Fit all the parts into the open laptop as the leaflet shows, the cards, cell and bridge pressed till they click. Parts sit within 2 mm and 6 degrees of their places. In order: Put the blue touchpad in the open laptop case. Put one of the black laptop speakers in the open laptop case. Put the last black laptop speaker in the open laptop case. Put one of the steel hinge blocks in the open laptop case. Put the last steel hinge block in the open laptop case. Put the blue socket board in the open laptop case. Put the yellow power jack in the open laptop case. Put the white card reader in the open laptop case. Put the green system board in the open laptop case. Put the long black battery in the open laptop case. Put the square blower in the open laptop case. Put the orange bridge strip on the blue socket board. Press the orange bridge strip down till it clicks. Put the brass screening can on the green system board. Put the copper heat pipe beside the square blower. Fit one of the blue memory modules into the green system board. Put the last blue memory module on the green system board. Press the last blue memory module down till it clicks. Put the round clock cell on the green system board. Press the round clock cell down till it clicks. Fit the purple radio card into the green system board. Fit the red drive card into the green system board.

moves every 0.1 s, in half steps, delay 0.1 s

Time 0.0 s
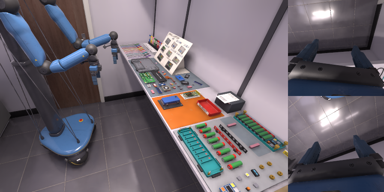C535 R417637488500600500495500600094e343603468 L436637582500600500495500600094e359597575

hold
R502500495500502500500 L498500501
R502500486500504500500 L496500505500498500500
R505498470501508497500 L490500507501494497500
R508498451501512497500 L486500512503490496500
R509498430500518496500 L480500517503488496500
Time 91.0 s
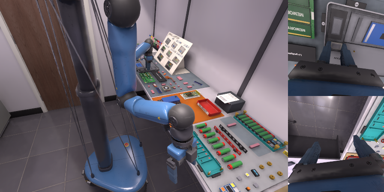C535 R541627317516597480577500563094e484600387 L513644559500600500467500595029e465599497

hold
L498500501500500500504
hold
L500500500
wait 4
L500490500
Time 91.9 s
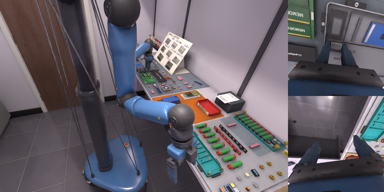C535 R541627317516597480577500563094e484600387 L512644559500600500467500595033e465599497

L499480498500498500500
L499470494500490500500
L500468487500482500540
L498478479500470500540
L498492470498456501540
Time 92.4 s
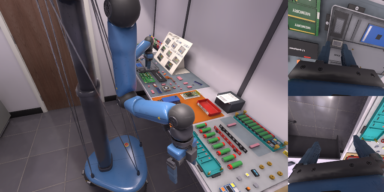C535 R541627317516597480577500563094e484600387 L512638558500600500461500592033e465599496

L498498461498446501540
L498500452500440500540
L496500444500438500532
L495500437500436500500
L495500433500436500500
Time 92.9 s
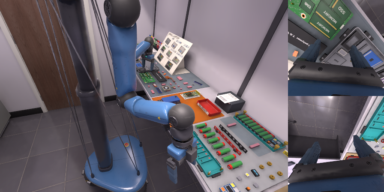C535 R541627317516597480577500563094e484600387 L512637546500600500421500561091e459600490

L497500432499436498500
L497500437499436498500
L496500444497436499500
L496500453498440501500
L498500461500446500500
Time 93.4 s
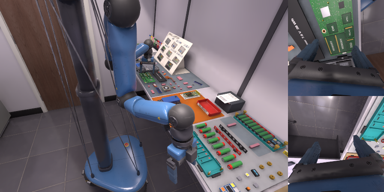C535 R541627317516597480577500563094e484600387 L511637528500600500400500503094e448598482

L499504471499458498500
L499508480499470498500
L499512489500482500500
L500512496498492501500
hold
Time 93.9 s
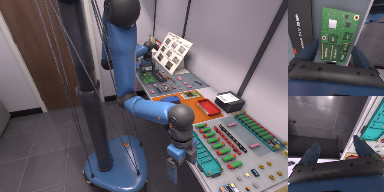C535 R541627317516597480577500563094e484600387 L510639521500600501405500468094e443597481

L500502500
hold
hold
L500502500
L500508500
L500514500
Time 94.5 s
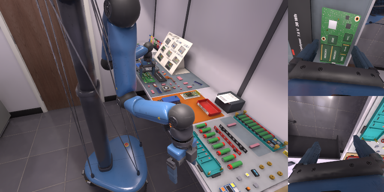C535 R541627317516597480577500563094e484600387 L510640521500600500406500467094e443597481

L500516500
L499510498
L499506498
L500506500
L500506500
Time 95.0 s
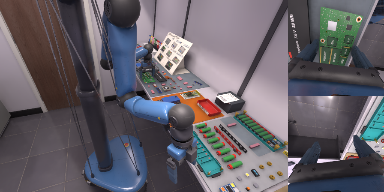C535 R541627317516597480577500563094e484600387 L510643521500600500405500467094e442597481

L500504500
L500502500
hold
L500500500500500500491
hold
hold
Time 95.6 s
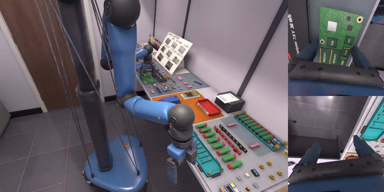C535 R541627317516597480577500563094e484600387 L510644521500600500405500467093e442597481

hold
hold
hold
L500490500
L499480503502500499490
L500470513
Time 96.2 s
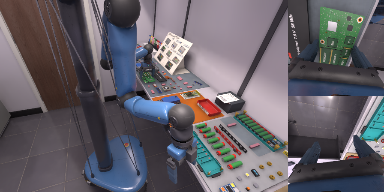C535 R541627317516597480577500563094e484600387 L510643521500600500405500467091e442597481

L501466529
L501474551
L502490571
L504498588
L504498599
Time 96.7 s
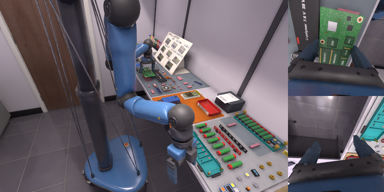C535 R541627317516597480577500563094e484600386 L511637534500600500405500467091e450598483

L502498605
L502500605
L504500604
L504498604
L504498604
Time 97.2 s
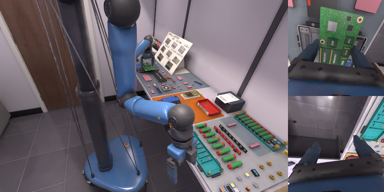C535 R541627317516597480577500563094e484600386 L511637562500600500405500467091e465599498

L504498604
L503500597
L502504587
L502510569
L502516548
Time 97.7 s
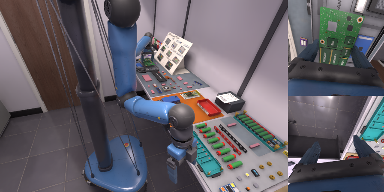C535 R541627317516597480577500563094e484600386 L512638589500600500405500467091e475595518

L502518526
L502514508
L501506502
hold
hold
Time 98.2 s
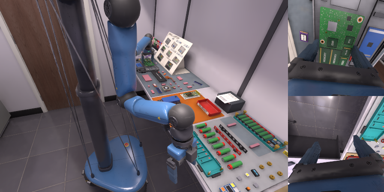C535 R541627317516597480577500563094e484600386 L512642594500600500405500467091e477593523

hold
L499502498
L499504498
L499504498
L500504500
L500504500
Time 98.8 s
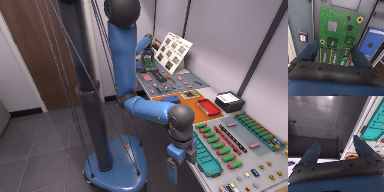C535 R541627317516597480577500563094e484600387 L512643594500600500405500467091e477593523

L500504500
L500504500
L500506500
hold
L499502498
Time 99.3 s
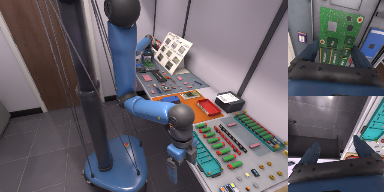C535 R541627317516597480577500563094e484600387 L512644594500600500405500467091e476593523

hold
hold
L500500500500500500510
hold
hold
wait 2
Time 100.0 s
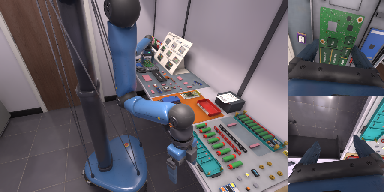C535 R541627317516597480577500563094e484600387 L512644594500600500405500467094e476593523

hold
L500490500
L501480497
L503470489
L508466476
L515476454
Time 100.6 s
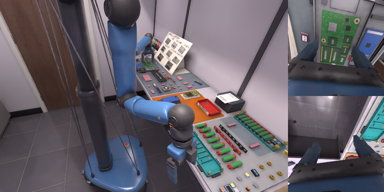C535 R541627317516597480577500563094e484600387 L513640592500600500405500467094e476593522

L520490438500500500482
L527496421
L530498410
L532500405
L534502404
